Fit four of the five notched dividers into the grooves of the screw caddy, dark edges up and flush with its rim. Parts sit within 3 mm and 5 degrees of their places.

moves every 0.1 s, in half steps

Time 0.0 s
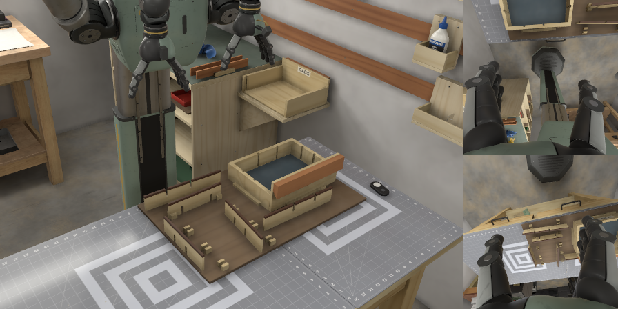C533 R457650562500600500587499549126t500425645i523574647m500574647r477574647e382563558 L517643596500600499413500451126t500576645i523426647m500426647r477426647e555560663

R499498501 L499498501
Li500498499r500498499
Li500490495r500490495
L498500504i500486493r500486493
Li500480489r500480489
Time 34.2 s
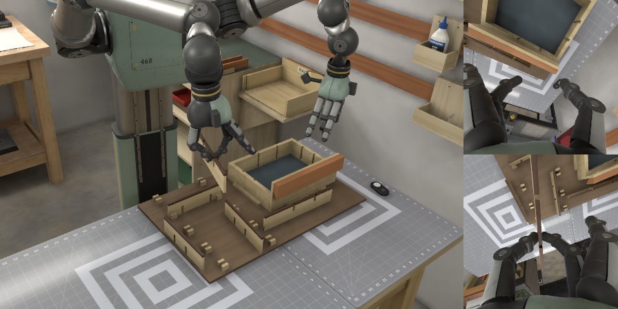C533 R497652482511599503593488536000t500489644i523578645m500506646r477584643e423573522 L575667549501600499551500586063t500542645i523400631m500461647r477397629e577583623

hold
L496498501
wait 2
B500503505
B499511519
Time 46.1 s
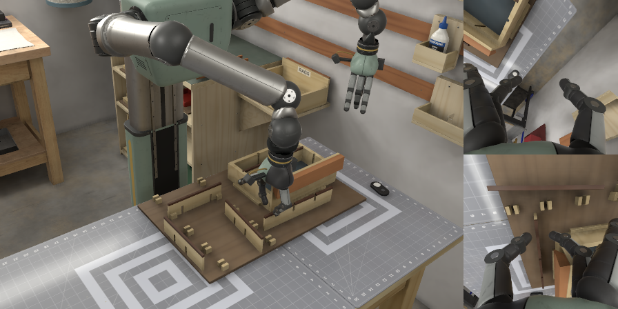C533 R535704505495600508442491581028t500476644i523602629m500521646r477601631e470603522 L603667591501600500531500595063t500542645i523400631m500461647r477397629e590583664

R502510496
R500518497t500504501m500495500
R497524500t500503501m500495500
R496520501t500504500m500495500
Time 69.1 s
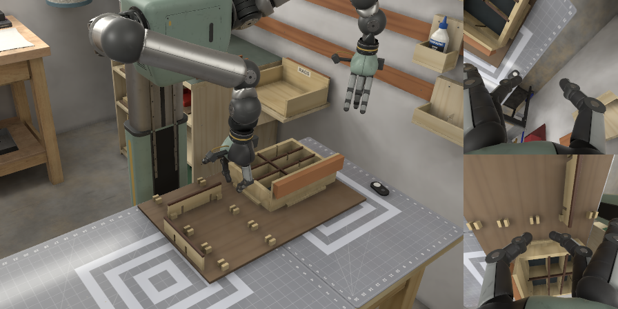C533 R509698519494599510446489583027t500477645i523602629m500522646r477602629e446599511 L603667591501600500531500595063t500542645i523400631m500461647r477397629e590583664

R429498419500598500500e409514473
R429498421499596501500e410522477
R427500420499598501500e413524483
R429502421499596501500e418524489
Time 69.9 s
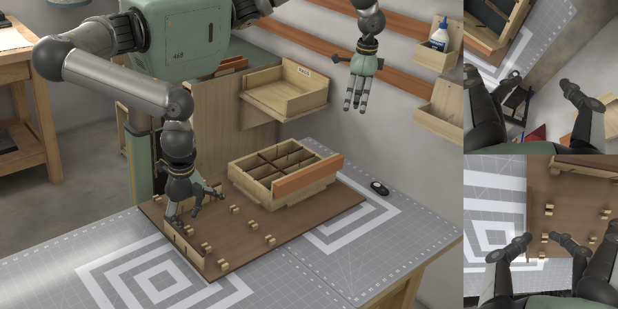C533 R481702485508599508571489570027t500477645i523602629m500522646r477602629e410608505 L603667591501600500531500595063t500542645i523400631m500461647r477397629e590584663

R474520472500534500500
R489510488500516500500
hold
hold
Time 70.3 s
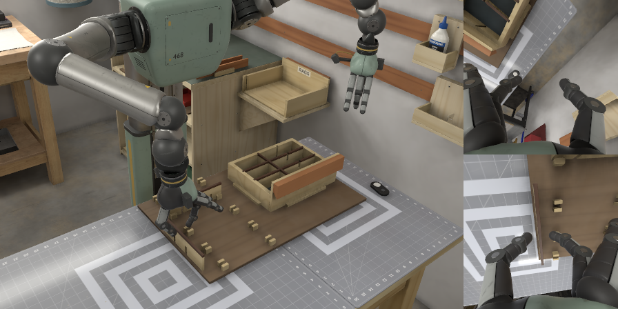C533 R479704482509599508578489561027t500477645i523602629m500522646r477602629e407610505 L603667591501600500531500595063t500542645i523400631m500461647r477397629e590583663

R498498504
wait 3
R499498501
hold
R501498501
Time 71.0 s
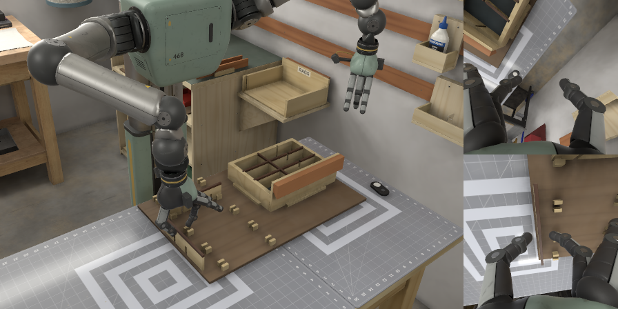C533 R479704482509599507578489561027t500477645i523602629m500522646r477602629e407610505 L603667591501600500531500595063t500542645i523400631m500461647r477397629e590583663

hold
R500498503
hold
hold
R501502499t500502500m500499500
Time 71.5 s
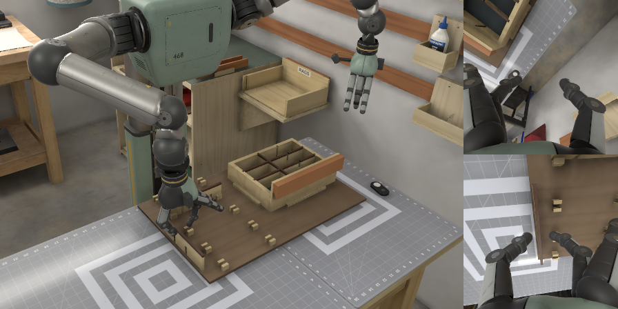C533 R479704482509599507578489561027t500477645i523602629m500522646r477602629e407610505 L603667591501600500531500595063t500542645i523400631m500461647r477397629e590583663

R504506496499502499500t500504500m500496500
R504516499t500504500
R501524501t500504500m500496500
R499526501t500504500m500496500
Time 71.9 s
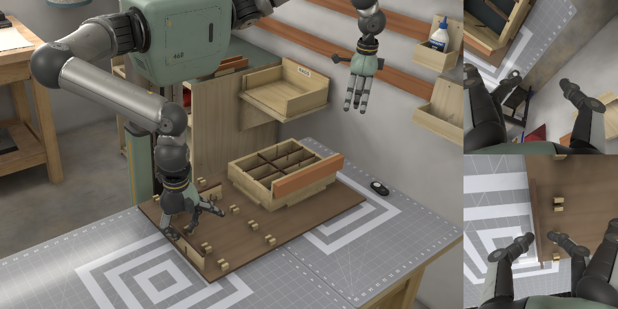C533 R480709482509599507579489561019t500481645i523602629m500518646r477602629e408612505 L603667591501600500531500595063t500542645i523400631m500461647r477397629e590583663

R499522501t500504500
R499512501t500504500m500496500
R499504501t500504500m500496500
R499500501t500504500
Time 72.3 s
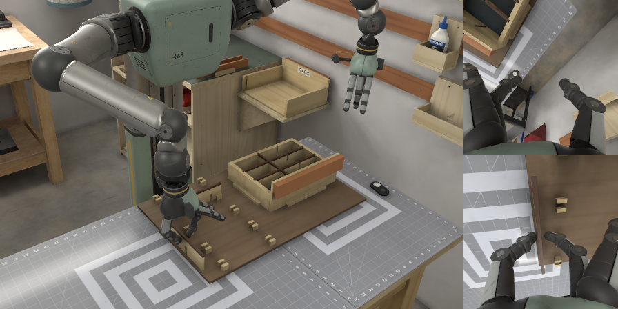C533 R480711482509599507579489561010t500485645i523602629m500513646r477602629e409614505 L603667591501600500531500595063t500542645i523400631m500461647r477397629e590583663

Rt500504500m500496500
R500500503t500504500m500496500
Rt500504500
Rt500504500m500496500
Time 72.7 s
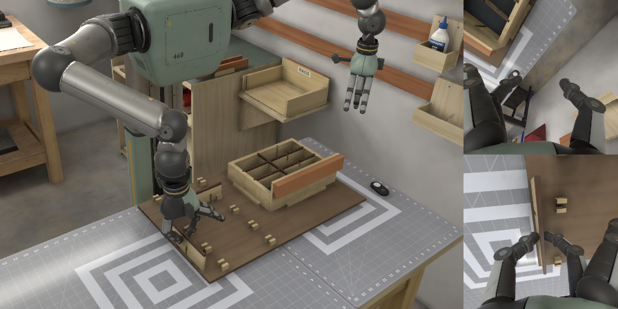C533 R480712482509599507579489561004t500489645i523602629m500510647r477602629e409614505 L603667591501600500531500595063t500542645i523400631m500461647r477397629e590583663

Rt500503499m500494498
Rt500511494i500495504m500481490r500496504
R497498503t500518490i500494505m500470482r500494505
R497496503t500520488i500494505m500469480r500494505
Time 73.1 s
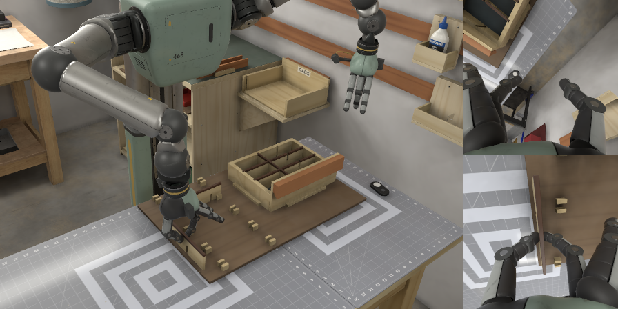C533 R480711482509599507579489561000t500491644i523598633m500508645r477598633e409614505 L603667591501600500531500595063t500542645i523400631m500461647r477397629e590583663

R499488501t500520489i500494505m500469481r500494505
R500476503i500494505r500494505
R504456507i500493505r500493505
R508436514i500493504
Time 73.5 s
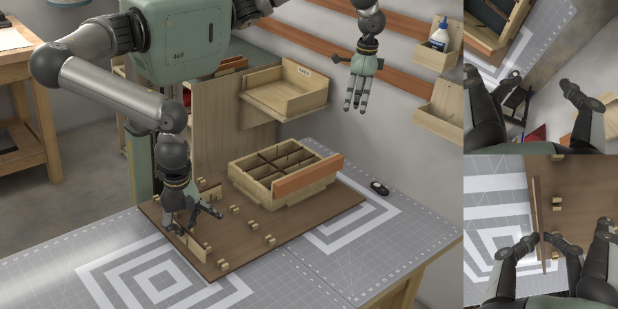C533 R481705482509599507579489561000t500491644i523591639m500508645r477591639e408612505 L603667591501600500531500595063t500542645i523400631m500461647r477397629e590583663

R526424533
R548422557i500495503r500496503e534448507
R566426576i500493504r500495503e551436510
R579428590r500496502e563432515
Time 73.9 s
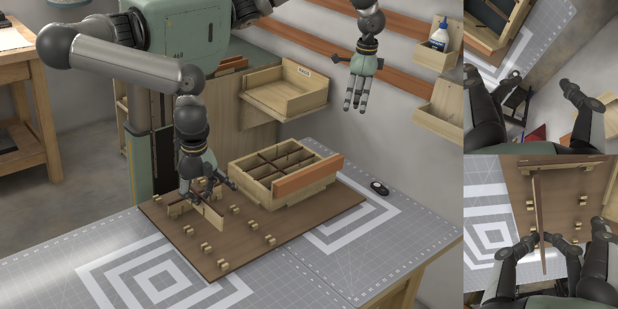C533 R492688495509599507579488561000t500491644i523583643m500508645r477586642e413601507 L603667591501600500531500595063t500542645i523400631m500461647r477397629e590583663

R583446597500500500500i500496502r500499500e572448515
R581468597i500498501r500499501e575468512
R579486596500500500500i500498501r500496502
R582494596499500499500r500497501
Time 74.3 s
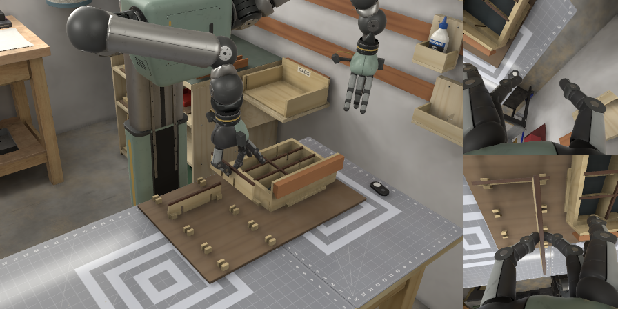C533 R510682516509599506579489561000t500491644i523580644m500508645r477583644e429593509 L603667591501600500531500595063t500542645i523400631m500461647r477397629e590583663

R582498596r500501499
R582498596r500499500e594496524
R581498594r500497501e595496531
R581498597e596500538
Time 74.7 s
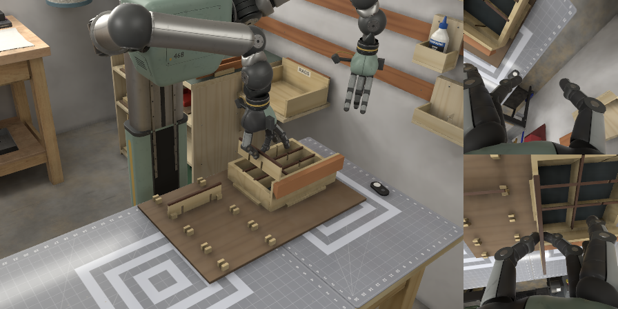C533 R529683537509599506579489561000t500491644i523580645m500508645r477580644e449592515 L603667591501600500531500595063t500542645i523400631m500461647r477397629e590583663

R581498597r500496501e596502547
R581498594500500497500
R581498594
R577498590499500499500
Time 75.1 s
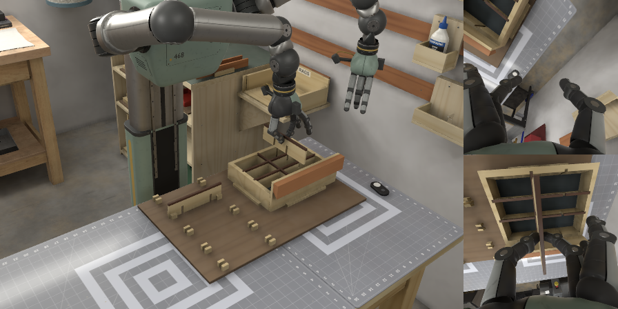C533 R547683558509599506579489561000t500491644i523580645m500508645r477577645e470593526 L603667591501600500531500595063t500542645i523400631m500461647r477397629e590584663

R566500578
R552506564
R531522542500500497500e539514535
R512536519
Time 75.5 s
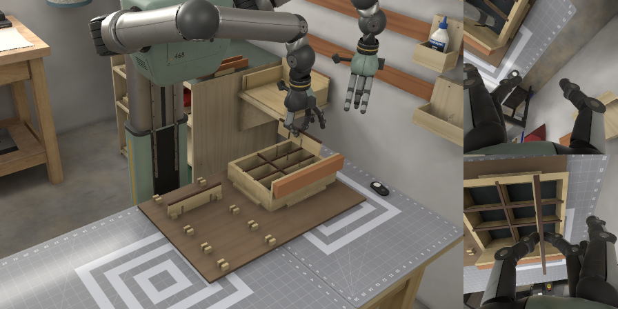C533 R558686570509599505579490561000t500491644i523580645m500508645r477577645e483595537 L603667591501600500531500595063t500542645i523400631m500461647r477397629e590583663

R500542506
R497540500
R497528500
R497514500
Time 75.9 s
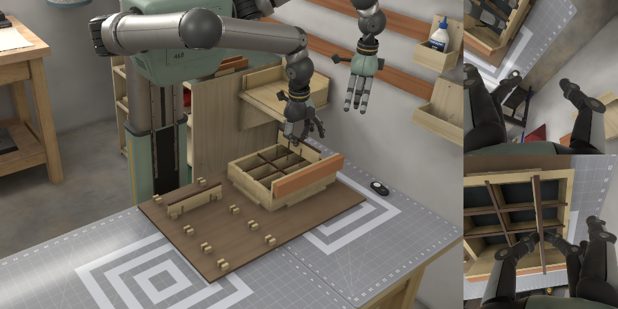C533 R558694570510599505579489561000t500491644i523580645m500508645r477577645e485600537 L603667591501600500531500595063t500542645i523400631m500461647r477397629e590583663

hold
hold
hold
hold
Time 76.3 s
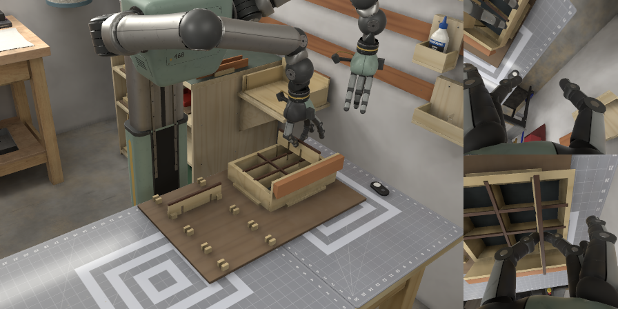C533 R558694570510599505579489561000t500491644i523580645m500508645r477577645e485601537 L603667591501600500531500595063t500542645i523400631m500461647r477397629e590583663

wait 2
R496498501
hold
R494498500
hold
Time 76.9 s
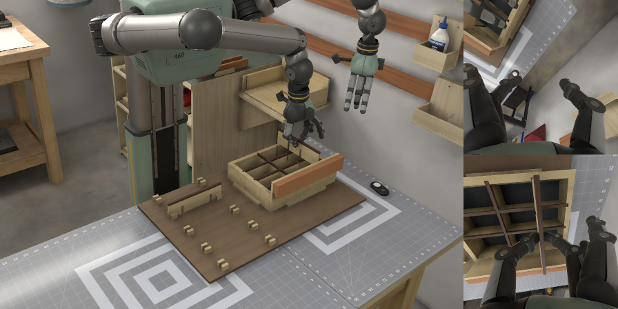C533 R558694570510599505579489561000t500491644i523580645m500508645r477577645e485601537 L603667591501600500531500595063t500542645i523400631m500461647r477397629e590583663

hold
hold
R496500501
R494504503
R493508504
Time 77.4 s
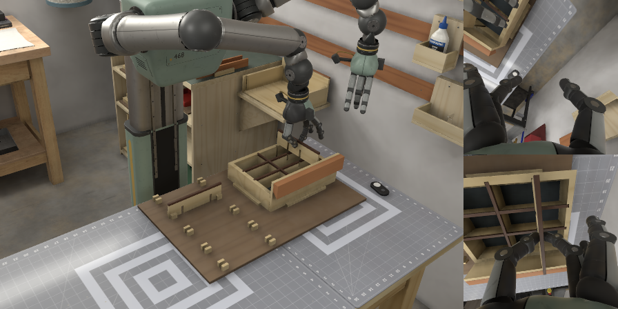C533 R557695570510599505579489561000t500491644i523580645m500508645r477577645e485601537 L603667591501600500531500595063t500542645i523400631m500461647r477397629e590583663

R493510501
R494508500
R496506501
R496506501
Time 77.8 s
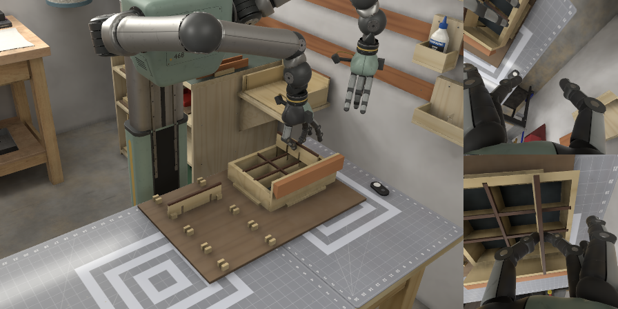C533 R557697571510599505579489561000t500491644i523580645m500508645r477577645e485602536 L603667591501600500531500595063t500542645i523400631m500461647r477397629e590583663

R497506500
R497508500
R496508501
R496508501
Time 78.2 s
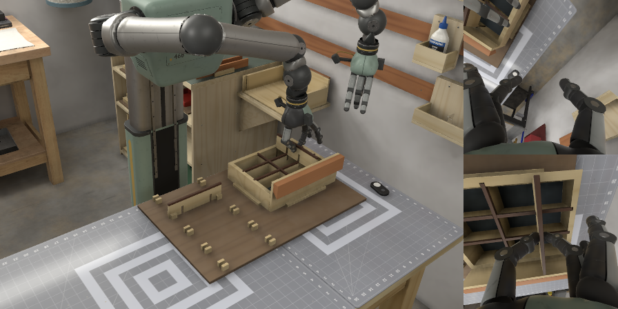C533 R557699571510599505579489561000t500491644i523580645m500508645r477577645e485604536 L603667591501600500531500595063t500542645i523400631m500461647r477397629e590583663

R497506500
hold
hold
R496502501
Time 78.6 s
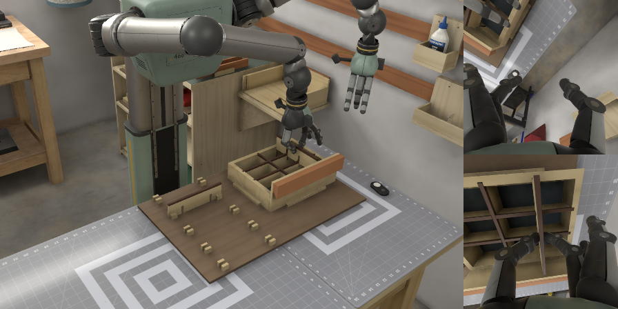C533 R557700570510599505579489561000t500491644i523580645m500508645r477577645e486604536 L603667591501600500531500595063t500542645i523400631m500461647r477397629e590583663

R497508503
R497514503
R497518500501500499500
R497526500
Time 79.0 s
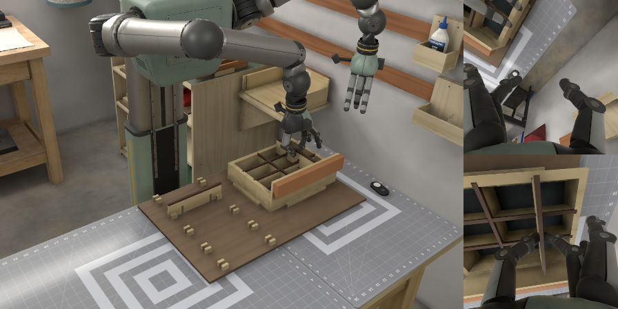C533 R557704571510599506579488560000t500491644i523580645m500508645r477577645e486606536 L603667591501600500531500595063t500542645i523400631m500461647r477397629e590583663

R497530500
R496528501501500499500
R496524501e506512503
R497514500
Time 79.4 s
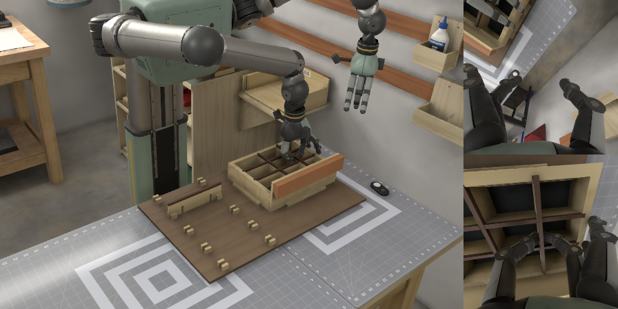C533 R557710570511599507579487560000t500491644i523582644m500508645r477581643e487610535 L603667591501600500531500595063t500542645i523400631m500461647r477397629e590583663

R496510501
hold
hold
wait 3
R497504500
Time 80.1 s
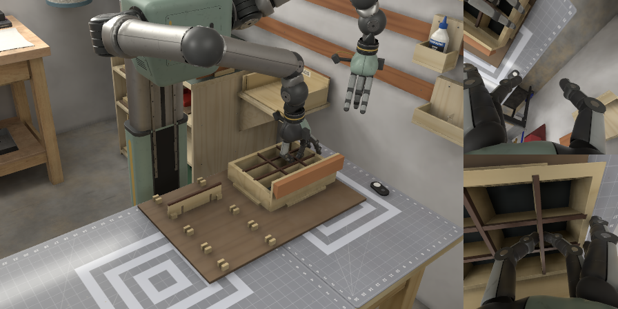C533 R557710570512599507579487560000t500491644i523582643m500508645r477582643e486610535 L603667591501600500531500595063t500542645i523400631m500461647r477397629e590583663

R497506500
R496506501i500497501r500497502
hold
hold
R496506501500500503500t500510495i500498501m500484492r500498501
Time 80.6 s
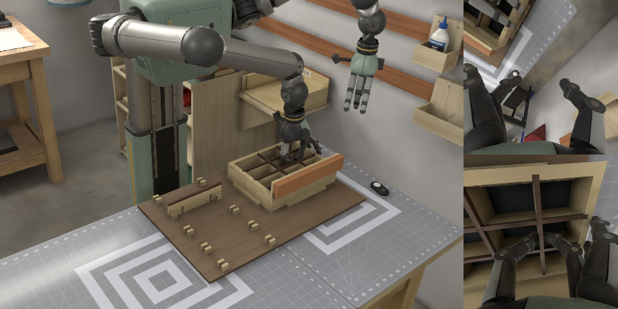C533 R557711570512599507579487560000t500491644i523583643m500508645r477582643e486610535 L603667591501600500531500595063t500542645i523400631m500461647r477397629e590583663

R496508501t500499500i500500501m500499500r500499500
Rm500501500r500499500
Ri500499500r500499500
Rt500499500
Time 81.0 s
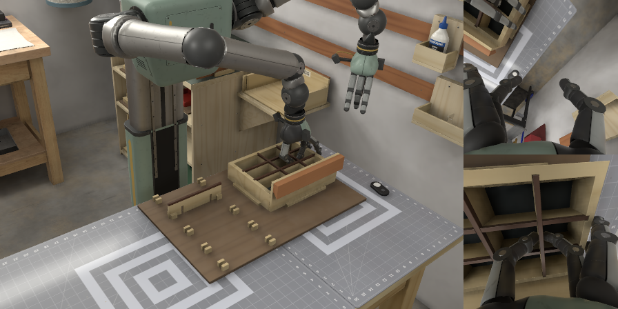C533 R557711571511599507579487560004t500488644i523585642m500510646r477583642e487611535 L603667591501600500531500595063t500542645i523400631m500461647r477397629e590583663

Ri500498501m500501500
Rt500496500i500498501m500504500
Rm500504500
Ri500497502r500498502
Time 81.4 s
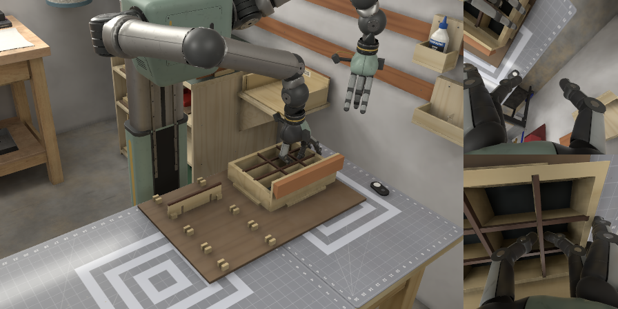C533 R557712571511599507579487560010t500485644i523585642m500513646r477584641e487611535 L603667591501600500531500595063t500542645i523400631m500461647r477397629e590583663

R497496500t500499500i500497502m500501500r500497502
R497486500
R494468497t500501500i500496502
R489440494r500497501
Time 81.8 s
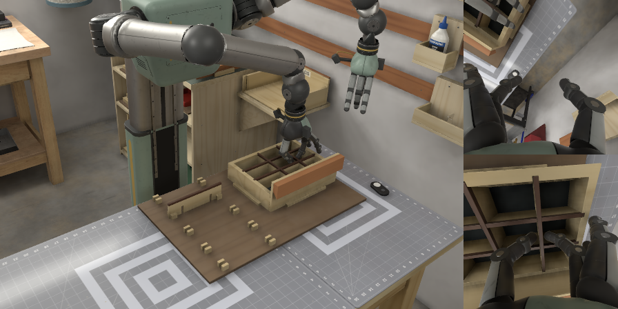C533 R557707570510599507579488560011t500485644i523582644m500513646r477581643e486609535 L603667591501600500531500595063t500542645i523400631m500461647r477397629e590583663

R476422487t500500499i500505497r500505498
R456416473t500499500i500513492m500501500r500514492
R442414461t500498501i500513492m500502501r500516490e440444463
R436414456t500498501i500513491r500513491e433444464
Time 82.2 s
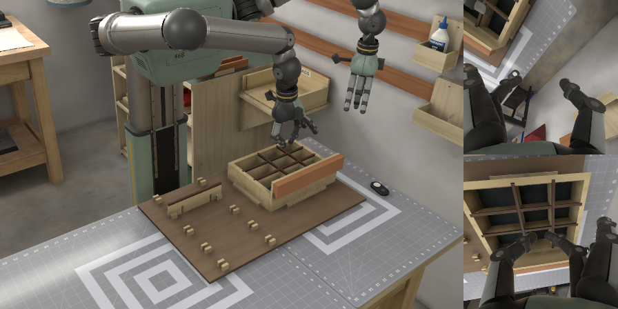C533 R548689564511599507579487560013t500484644i523593637m500514646r477594636e476598529 L603667591501600500531500595063t500542645i523400631m500461647r477397629e590583663

R443426463i500510492r500509493e441454473
R461450476i500507494m500501500r500506495
R482472490i500504496
R493488498t500499500r500502498
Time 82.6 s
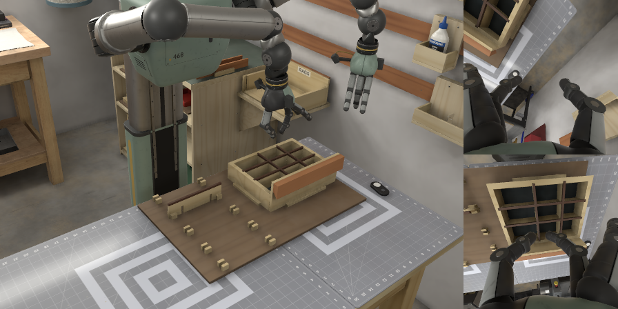C533 R541679559511599507579487560014t500483645i523601630m500515646r477602630e467591525 L603667591501600500531500595063t500542645i523400631m500461647r477397629e590583663

hold
Ri500501499
hold
hold
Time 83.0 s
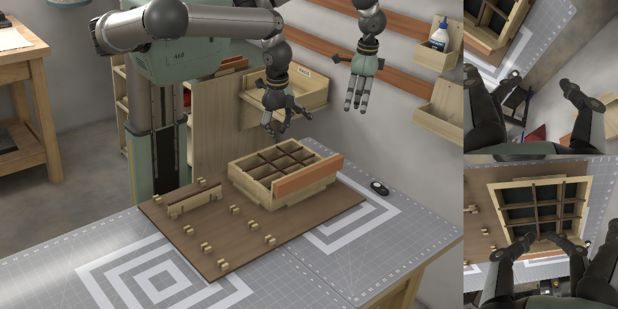C533 R541679559510599507579488560015t500483645i523602629m500516646r477602629e467591525 L603667591501600500531500595063t500542645i523400631m500461647r477397629e590583663

hold
R497500500
hold
hold
hold
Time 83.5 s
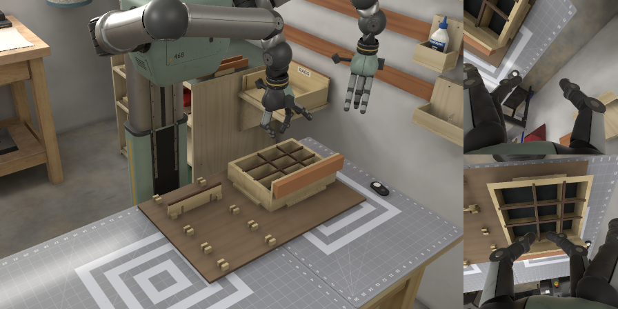C533 R541679559510599507579488560015t500483645i523602629m500516646r477602629e467591525 L603667591501600500531500595063t500542645i523400631m500461647r477397629e590583663

hold
hold
hold
hold
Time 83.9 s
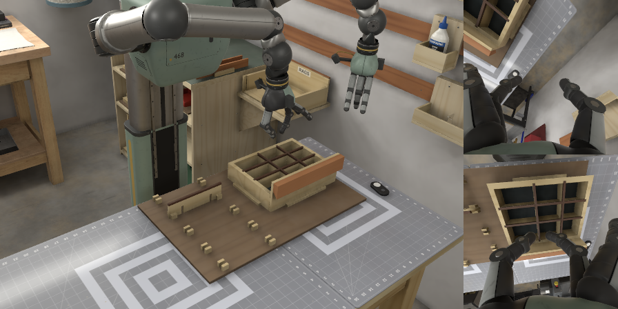C533 R541679559510599507579488560015t500483645i523602629m500516646r477602629e467591525 L603667591501600500531500595063t500542645i523400631m500461647r477397629e590583663

hold
hold
hold
hold
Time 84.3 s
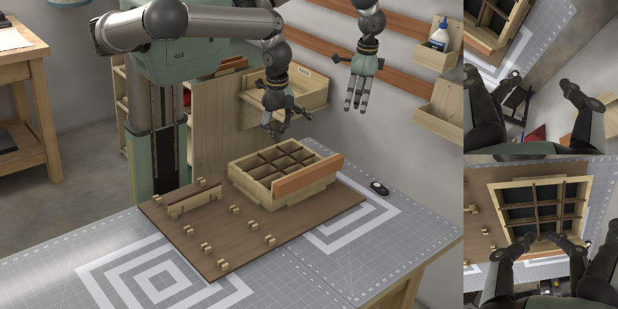C533 R541679559510599507579488560015t500483645i523602629m500516646r477602629e467591525 L603667591501600500531500595063t500542645i523400631m500461647r477397629e590583663

done
